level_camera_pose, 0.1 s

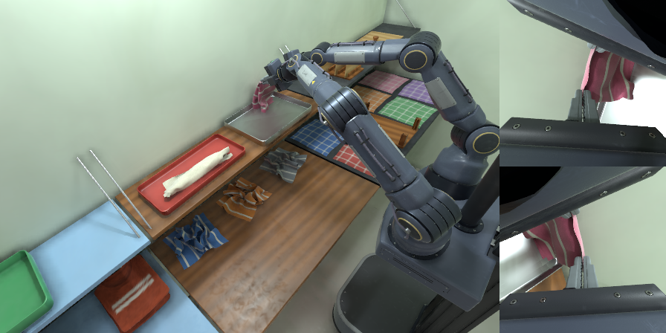R 66 532 1125, -69 50 53, -27 -85 46, 2. L 9 530 1063, -56 50 66, 47 85 -24, 2. Base. Camera 1013, -7 69 73, 100 10 0
R517633531431550553473415546002 L502632516444550566547585476002 B500500500

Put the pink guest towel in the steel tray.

R520634528432552552472417547000 L506634513445552565549583474000
